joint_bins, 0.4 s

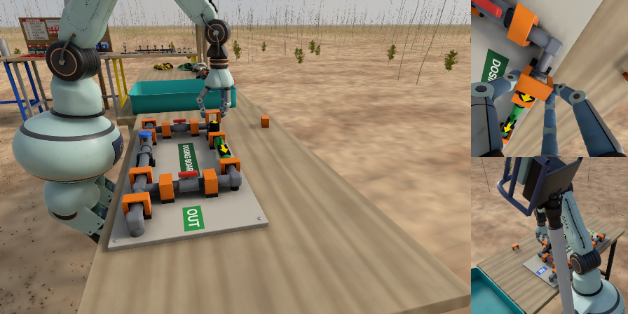R joints 16 19 111 4 42 -19, 416 -118 923, 0 1 -100, 100 1 0, 29, tips 0 -56 146, 5 4 147, -5 4 147. Torso joints 251. Base. Camera 265 -1022 1197, 20 88 -43, 98 -22 -1

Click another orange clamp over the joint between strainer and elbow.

128 130 128 128 125 128 87 128 128 128 128 128 128 128 128 128 128 128 128 128
